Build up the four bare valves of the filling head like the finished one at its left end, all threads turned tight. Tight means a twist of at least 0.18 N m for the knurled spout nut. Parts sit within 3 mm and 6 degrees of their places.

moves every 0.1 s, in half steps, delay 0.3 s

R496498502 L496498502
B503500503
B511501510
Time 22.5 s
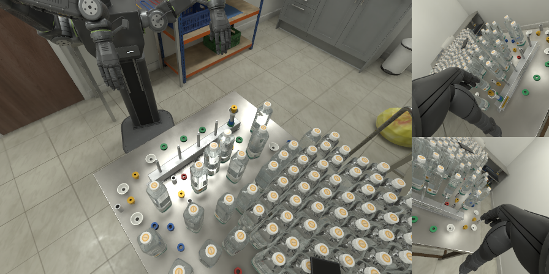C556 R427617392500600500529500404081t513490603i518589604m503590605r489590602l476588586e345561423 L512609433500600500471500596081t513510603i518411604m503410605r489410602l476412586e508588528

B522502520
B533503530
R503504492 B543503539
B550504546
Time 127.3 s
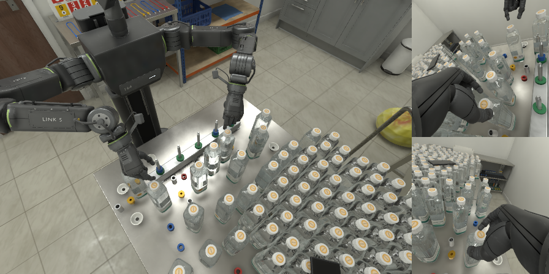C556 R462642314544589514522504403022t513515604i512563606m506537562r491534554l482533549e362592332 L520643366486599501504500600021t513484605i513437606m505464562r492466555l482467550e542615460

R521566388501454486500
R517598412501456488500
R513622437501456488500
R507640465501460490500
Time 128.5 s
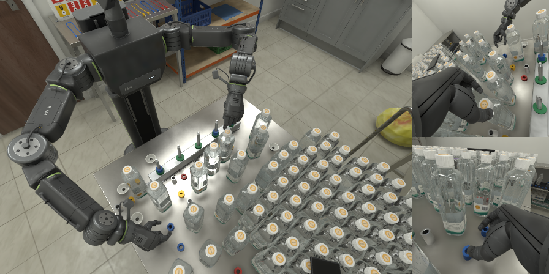C556 R468685283538581545576500435022t513515604i512563606m506537562r491534555l482533550e378629324 L520643365486599501504500600021t513484605i513437606m505464562r492466555l482467550e542615461

hold
hold
R505514508
R509530515
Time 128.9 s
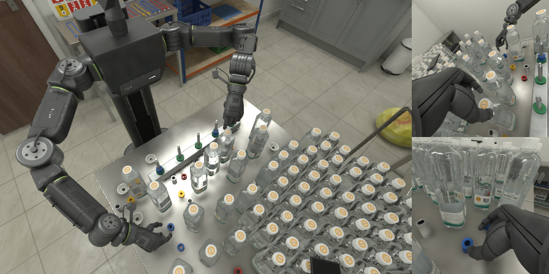C556 R468691283538581545576500435022t513515604i512563606m506537562r491534555l482533550e380634325 L520643366486599501504500600021t513484605i513437606m505464562r492466555l482467550e542615461

R512542519
R512544519
R509536517
R507528513t500503500i500496500
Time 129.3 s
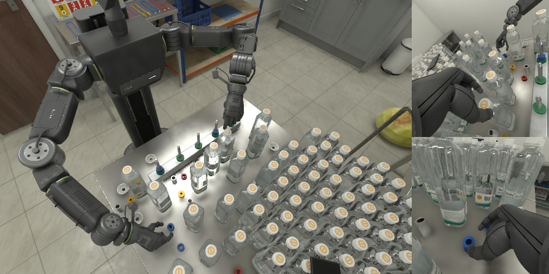C556 R469694284538581544576500435022t513515604i512563606m506537562r491534555l482533550e380635325 L520643366486599501504500600021t513484605i513437606m505464562r492466555l482467550e542615460

R505518512t500505500i500494500
Ri500494500
Rt499504500i500494500
R500500502t499503500i500494500
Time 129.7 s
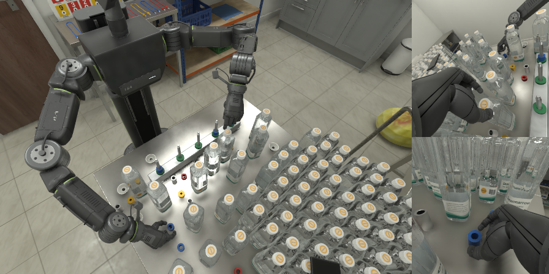C556 R471700286538581545576500435020t513516604i512562606m506537562r491534555l482533550e382639326 L520643366486599501504500600021t513484605i513437606m505464562r492466555l482467550e542615460

Rt500503500i501494500
Rt501500500i500498499
Rt501506499i501493498
Rt501512497i502488496m500500497r500500498l501500498
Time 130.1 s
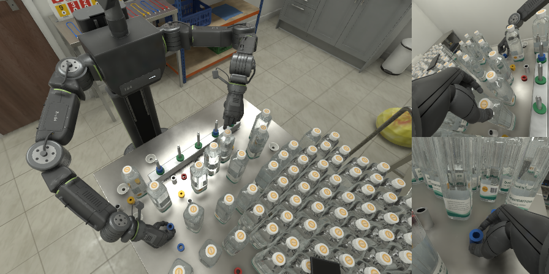C556 R471701287538581545576500435013t512520604i513555606m506537562r491534555l482533550e382640326 L520643366486599501504500600021t513484605i513437606m505464562r492466555l482467550e542615460

R500480502t501516496i502486496
R498446504r500500498e489466493
R498406502i502485495m500500497r500500498l501500498e479440490
R498370502t501515496r500500498e475422488
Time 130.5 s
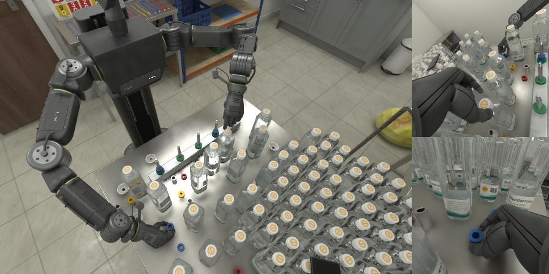C556 R471701286538581545576500435011t513521604i513553605m506537561r491534554l482533549e382640326 L520643366486599501504500600021t513484605i513437606m505464562r492466555l482467550e542615460

R498348502500504500500m500500497r500500498l500500498e473410490
R498336504500506500500
R499334508500510500500m500500498r500500498l500500498
R499336516500512500500
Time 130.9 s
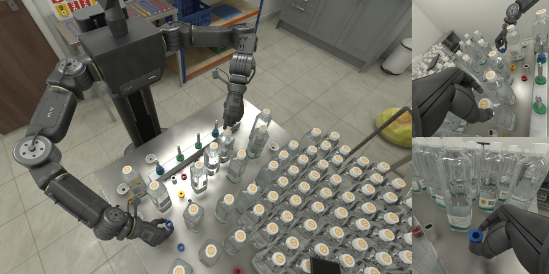C556 R471687286538581544576500435011t513522604i513553605m506537557r491534552l483533547e379632325 L520643366486599501504500600021t513484605i513437606m505464562r492466555l482467550e542615461

R499346538500516500500m500500498r500501498l500501498e467412511
R502362570500516500500e461410517
R505398606500518500500e456412524
R507440636502518500500m500501498r500501498l500501499
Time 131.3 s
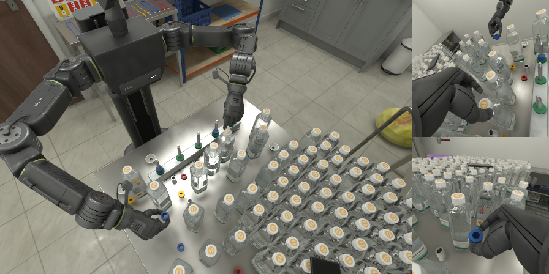C556 R471660287541581542572500430011t513522604i513553605m506537555r492534550l482533545e374617324 L520643366486599501504500600021t513484605i513437606m505464562r492466555l482467550e542615461

R509484654502518500500e472446520
R509516662502518500500e485472511
R510534664502518500500
R510540664502518498500
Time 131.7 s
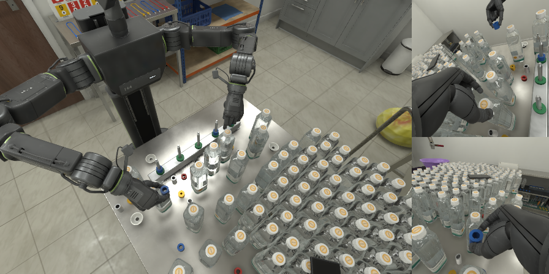C556 R472644304545581537564500423011t513522604i513553605m506538553r492535548l482534543e366603328 L520643366486599501504500600021t513484605i513437606m505464562r492466555l482467550e542615460

R511542660502516498500
R511544658502514498500
R510546640502512498500
R507548612e573518486
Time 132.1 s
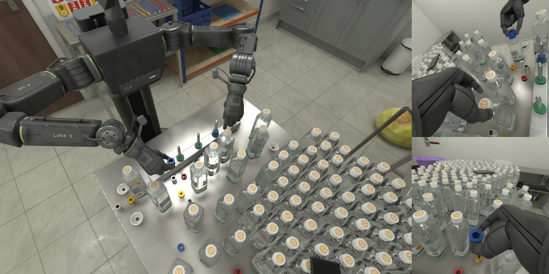C556 R474650329548582532555500417011t513522604i513553605m506538552r492535547l482534543e365600329 L520643366486599501504500600021t513484605i513437606m505464562r492466555l482467550e542615460

R504540576502506498500e561518491
R502526542
hold
R498502504500500500500
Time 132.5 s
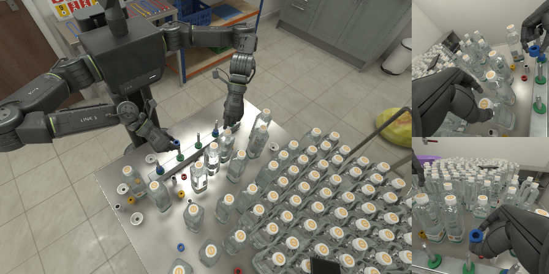C556 R476656349551581529550500413011t513522604i513553605m506538552r492535547l482534543e375603326 L520643366486599501504500600021t513484605i513437606m505464562r492466555l482467550e542615460

R498500502
hold
hold
R498504498
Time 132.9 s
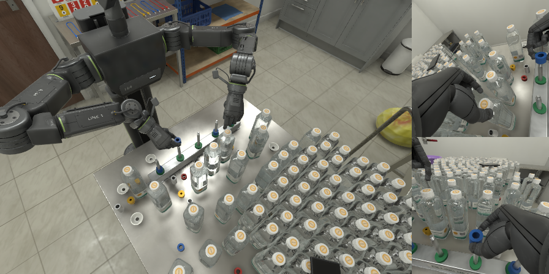C556 R476660354552581529549500413011t513522604i513553605m506538552r492535547l482534543e379604325 L520643366486599501504500600021t513484605i513437606m505464562r492466555l482467550e542615460

R498510496
R498514496
R500514498
R500520500
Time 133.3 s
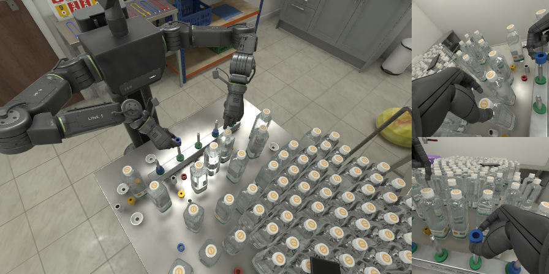C556 R476660354551581529549500413011t513522604i513553605m506538552r492535547l482534543e379604325 L520643366486599501504500600021t513484605i513437606m505464562r492466555l482467550e542615460

R498528502
R498536502
R498540502
R498558500e514536495
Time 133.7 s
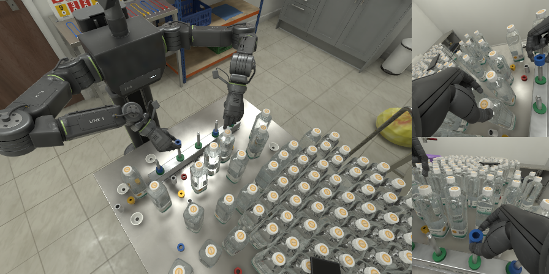C556 R476663353551581529549500413011t513522604i513553605m506538552r492535547l482534543e380606325 L520643366486599501504500600021t513484605i513437606m505464562r492466555l482467550e542615460

R498576500e518546495
R498590500
R498590502
R498572502
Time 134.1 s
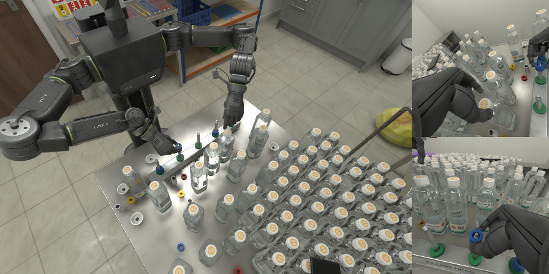C556 R476669353551581529549500413011t513522604i513553605m506538552r492535547l482534543e381611324 L520643366486599501504500600021t513484605i513437606m505464562r492466555l482467550e542615460

R498548502
R498524502
hold
hold
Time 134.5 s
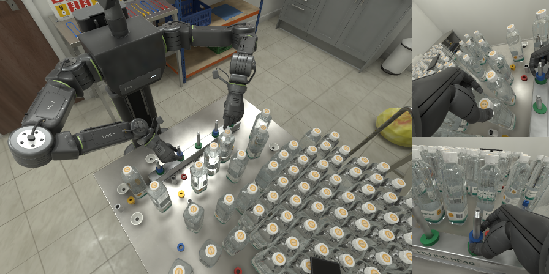C556 R476683353551581529549500413011t513522604i513553605m506538552r492535547l482534543e383620324 L520643366486599501504500600021t513484605i513437606m505464562r492466555l482467550e542615460

hold
Rt501512497i502489497r500501500l500501500
R498502500t500504499i500496499r500501500l500501500
Rt500499500i500501500r500499500l500499500
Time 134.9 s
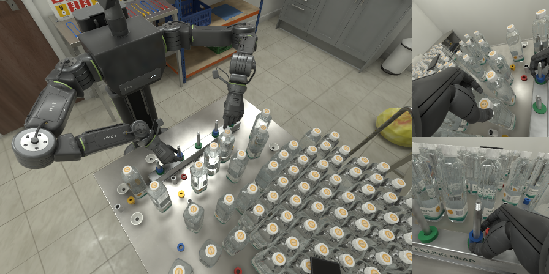C556 R476686354551581529549500413011t513522604i513553605m506538552r492535547l482534543e384623324 L520643366486599501504500600021t513484605i513437606m505464562r492466555l482467550e542615460

R498496500t500499500i500501500r500499500l500499500
R498468500t500498500i500502500e500474500 Le500502498
R500432502t499500500i500499500e494450500
R500394502t500497500i500503500e486424503
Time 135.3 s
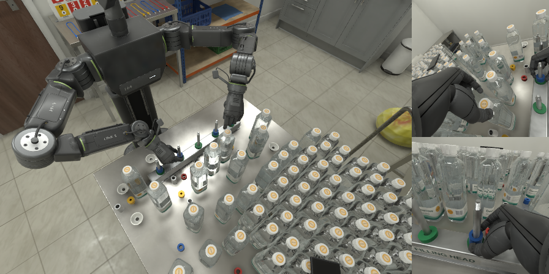C556 R476686353551581529549500413014t513520604i513554606m506538552r492535547l481534543e384623324 L520643366486599501504500600021t513484605i513437606m505464562r492466555l482467550e542615460

R500368502500502500500t500494500i500508500m500499504r500500502l501499502e481410508
R498354496500504500500m500499505r500499503l501499504e473402514
R497350486500506500500t500498500r500501504e463402519
R499358460500508500500m499500505r500499505e458416524
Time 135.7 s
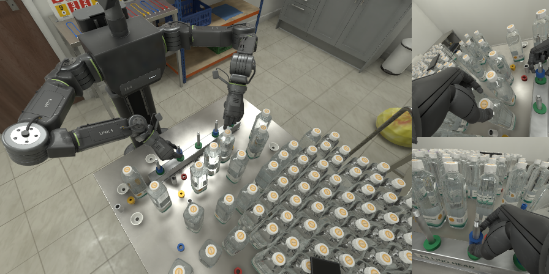C556 R476676353551581528549500413016t513518604i513556606m506538552r492535547l481534543e383617324 L520643366486599501504500600021t513484605i513437606m505464562r492466555l482467550e542615460

R498374434500508500500m499500505l500500501e450434524
R500406400500508500500l500500501
R499440374500508500500m500500502r500500502l500500501
R500474357500510500500m500500501l500500501
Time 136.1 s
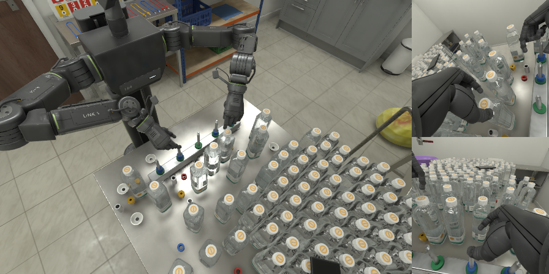C556 R476655351552581527546500411023t513515604i513563606m506537558r492535552l482533547e377601326 L520643366486599501504500600021t513484605i513437606m505464562r492466555l482467550e542615460

R499500350500510500500l500500501e482516498
R499516350500512500500m500500501l500500502e496518494
R497524350498512498500e507518493
R497528350498512498500e515516493
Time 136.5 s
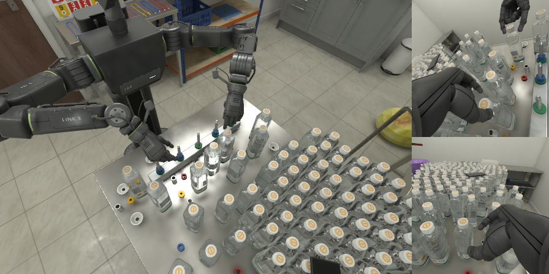C556 R477643329553581525542500409023t513515604i513564606m505537562r492534555l482533548e369597329 L520643366486599501504500600021t513484605i513437606m505464562r492466555l482467550e542615460

R497530350498512500500
R500536352498512500500
R500548356498512500500
R501568367498510500500
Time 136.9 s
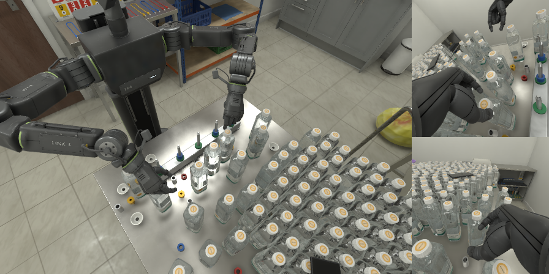C556 R477646305555581522536501407023t513515604i513564606m505537562r492534555l482533550e369600328 L520643366486599501504500600021t513484605i513437606m505464562r492466555l482467550e542615460

R500588380498510500500
R498614404498510500500e563562485
R498632428498510500500e561566489
R498642456498508500500
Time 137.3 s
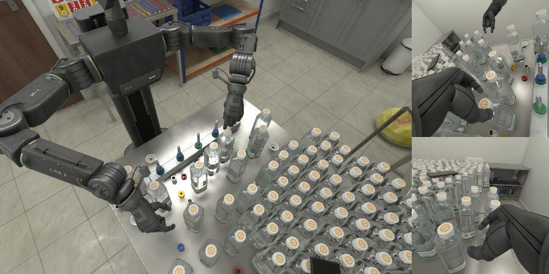C556 R477654282556581519531501405023t513515604i513564606m505537562r492534555l482533550e375604326 L520643366486599501504500600021t513484605i513437606m505464562r492466555l482467550e542615460

R498644478498508500500
R500628494
R500608502
R498570504
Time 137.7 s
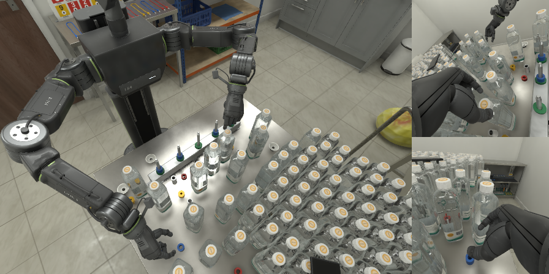C556 R477671270557581516527500404023t513515604i513564606m505537562r492534555l482533550e384614324 L520643365486599501504500600021t513484605i513437606m505464562r492466555l482467550e542615460

hold
R498512504
hold
hold
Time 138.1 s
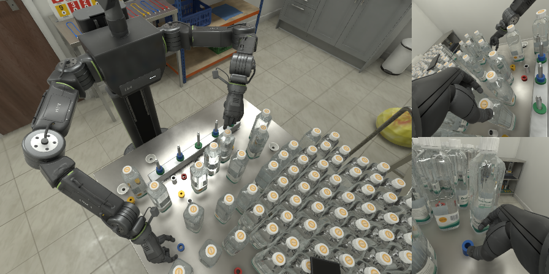C556 R477690268557581515525500403023t513515604i513564606m505537562r492534555l482533550e389624324 L520643365486599501504500600021t513484605i513437606m505464562r492466555l482467550e542615460

hold
hold
hold
R499496506
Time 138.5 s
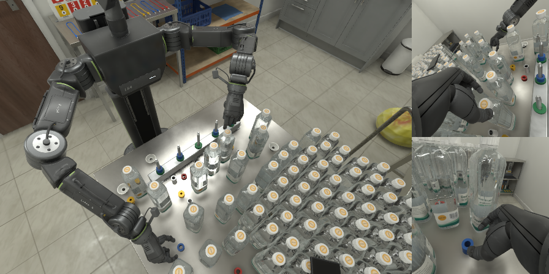C556 R477691268557581515525500403023t513515604i513564606m505537562r492534555l482533550e389625324 L520643366486599501504500600021t513484605i513437606m505464562r492466555l482467550e542615460

hold
hold
hold
hold
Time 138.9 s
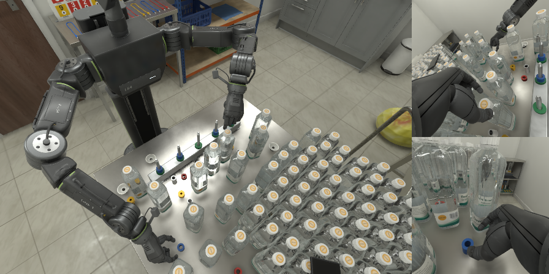C556 R477691269557581515525500403023t513515604i513564606m505537562r492534555l482533550e389625324 L520643366486599501504500600021t513484605i513437606m505464562r492466555l482467550e542615460

R507516507
R513532509
R517544511
R517544511
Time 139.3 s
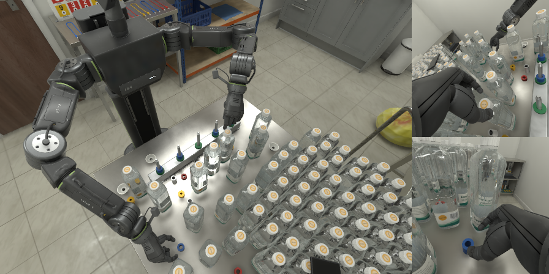C556 R477691269557581514525500403023t513515604i513564606m505537562r492534555l482533550e389625324 L520643366486599501504500600021t513484605i513437606m505464562r492466555l482467550e542615460

R515538509
R511530509t500503500i500496500
R507518507t500505500i500494500
R502510506i500494500
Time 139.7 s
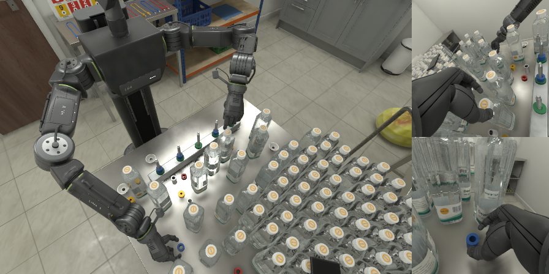C556 R480698270557581515525500403023t513515604i513564606m505537562r492534555l482533550e393629324 L520643366486599501504500600021t513484605i513437606m505464562r492466555l482467550e542615460

Rt500504500i500494500
R500500504t500504500i500494500
Rt500504500i500494500
Rt500502500i500497500
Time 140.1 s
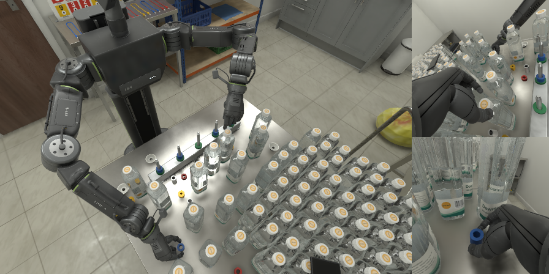C556 R481701270557581515525500403016t513519604i513559606m505537562r492534555l482533550e395632325 L520643366486599501504500600021t513484605i513437606m505464562r492466555l482467550e542615460

Rt500505499i501493498
Rt501511497i502488496m500500497r500500498l501500498
R496480504t501516495i502484494
R496448504i502486495r500500497
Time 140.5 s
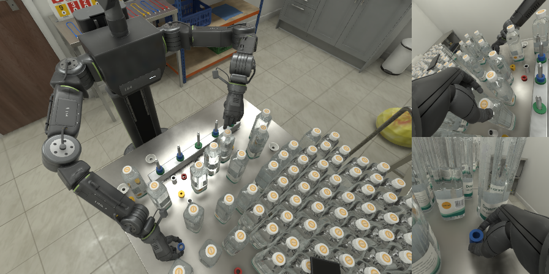C556 R481701270557581514525500403013t513521605i513555606m505537562r492534555l482533550e395632325 L520643366486599501504500600021t513484605i513437606m505464562r492466555l482467550e542615460

R498406504t501517495i502485495m500500497l501500498e475446492
R498370504r500500498e471426490
R498348504t501515496m500500497r500500498l500500498e469416495
R498338504e470418499
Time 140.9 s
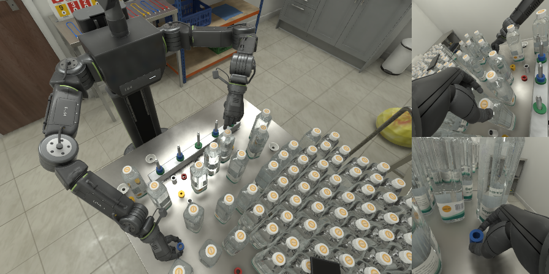C556 R481699270557581514525500403011t513522604i513553605m505537560r492534553l482533548e394631325 L520643365486599501504500600021t513484605i513437606m505464562r492466555l482467550e542615460

R499334510t502516496m500500498r500500498l500500498e472420502
R499334516
R503342538t501516496m500500498r500500498l500501498
R507354564
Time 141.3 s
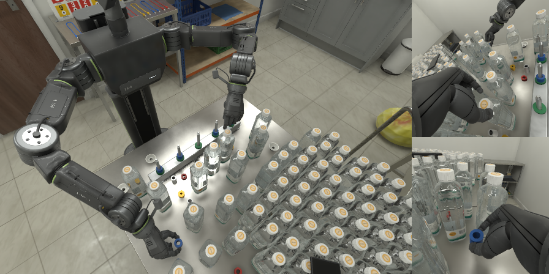C556 R481674270557581514525500403011t513522604i513553605m505537556r492534551l482533546e389618324 L520643366486599501504500600021t513484605i513437606m505464562r492466555l482467550e542615461

R512380597m500500498r500501498e475434514
R517414627e477440516
R518450647
R521480659
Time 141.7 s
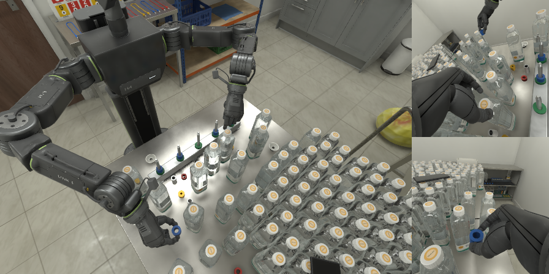C556 R482648276557581514525500403011t513522604i513553605m505537554r492534549l482534544e383606325 L520643365486599501504500600021t513484605i513437606m505464562r492466555l482467550e542615461

R522498663m500501499r499501499l500501499
R522508667e523478506
R522512667e537478507
R522514667e551476508
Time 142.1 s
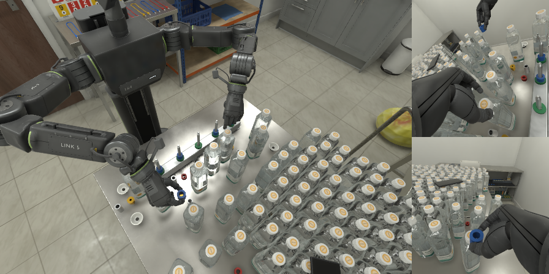C556 R485640296557581514524499403011t513522604i513553605m505537553r492535548l482534543e379597327 L520643366486599501504500600021t513484605i513437606m505464562r492466555l482467550e542615460

R522514667e563478509
R522514667e579478513
R522516667e592480518
R522522665e606482525
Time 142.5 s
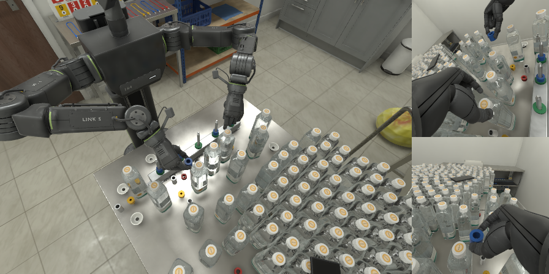C556 R488641322557581513524499403011t513522604i513553605m505538552r491535547l482535543e383594328 L520643366486599501504500600021t513484605i513437606m505464562r492466555l482467550e542615460

R521536657e615492531
R518554645e622492542
R514572615e612498545
R506582574e587514531
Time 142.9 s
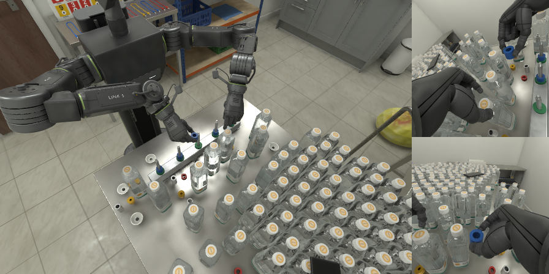C556 R493644352557581514524499403011t513522604i513553605m505538552r491535547l482535543e397590331 L520643366486599501504500600021t513484605i513437606m505464562r492466555l482467550e542615460

R501572538e557526515
R497546514
hold
hold
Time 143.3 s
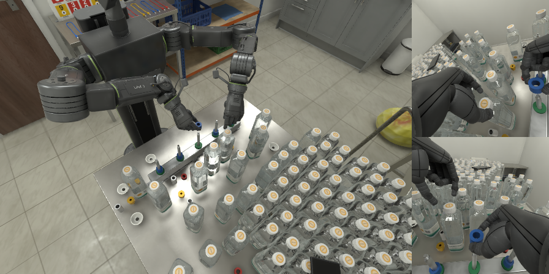C556 R495654369557581514525499403011t513522604i513553605m505538552r491535547l482535543e416589338 L520643366486599501504500600021t513484605i513437606m505464562r492466555l482467550e542615460

hold
hold
hold
hold
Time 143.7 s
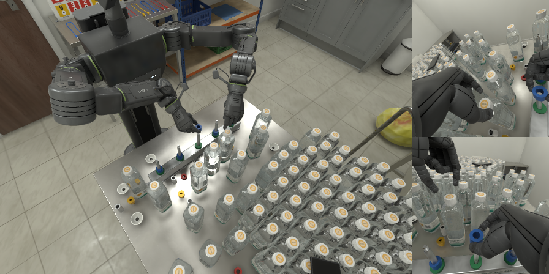C556 R495660371557581514525499403011t513522604i513553605m505538552r491535547l482535543e419592338 L520643366486599501504500600021t513484605i513437606m505464562r492466555l482467550e542615460

R496498496
hold
hold
hold
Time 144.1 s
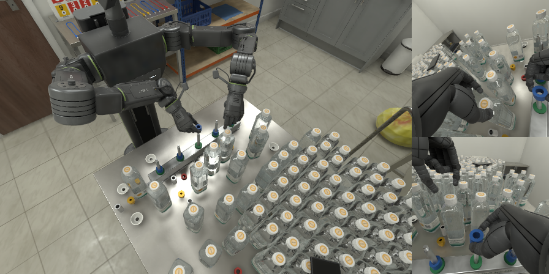C556 R495660371557581514525500403011t513522604i513553605m505538552r491535547l482535543e419592338 L520643366486599501504500600021t513484605i513437606m505464562r492466555l482467550e542615460

R498500500
hold
hold
R498504498
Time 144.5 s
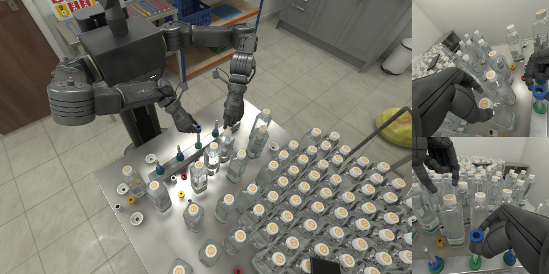C556 R495660370557581514525499403011t513522604i513553605m505538552r491535547l482535543e419592338 L520643366486599501504500600021t513484605i513437606m505464562r492466555l482467550e542615460

R500508496
R500512496
R500514498
R498520500
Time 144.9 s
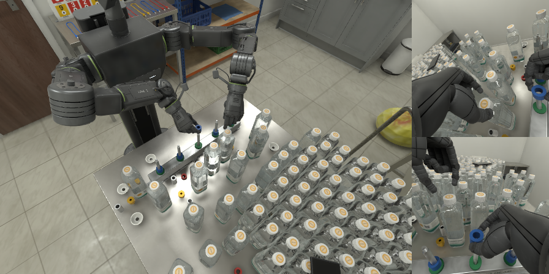C556 R495660370557581514525499403011t513522604i513553605m505538552r491535547l482535543e419592338 L520643366486599501504500600021t513484605i513437606m505464562r492466555l482467550e542615460

R496526500
R496534500
R496540500e514526499
R498558500e520538498
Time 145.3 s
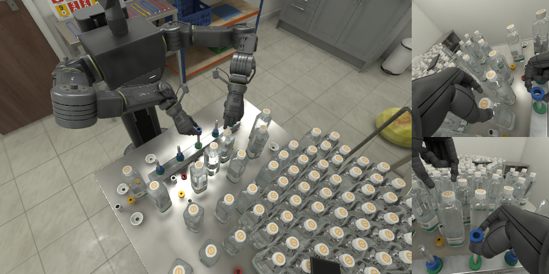C556 R496663369557581514525500403011t513522604i513553605m505538552r491535547l482535543e420594338 L520643366486599501504500600021t513484605i513437606m505464562r492466555l482467550e542615460

R498574500e519564492
R498590500e517590487
R498592500e509604483
R498574500e501592486
